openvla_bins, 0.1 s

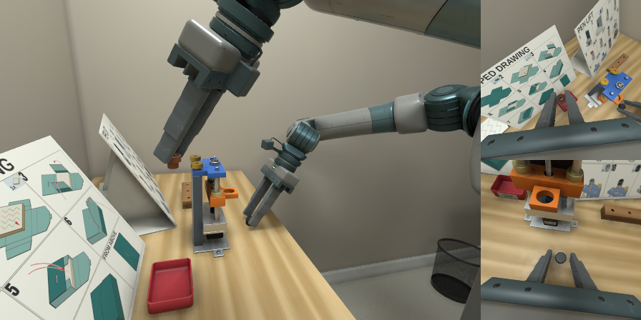R 30 158 662, -53 84 12, -24 -28 93, 46. L -100 -15 343, -55 73 41, 35 -24 91, 22. Base. Camera 358, 4 -96 -28

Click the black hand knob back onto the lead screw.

128 128 128 128 128 128 92 128 128 128 128 128 128 0 128 128 128
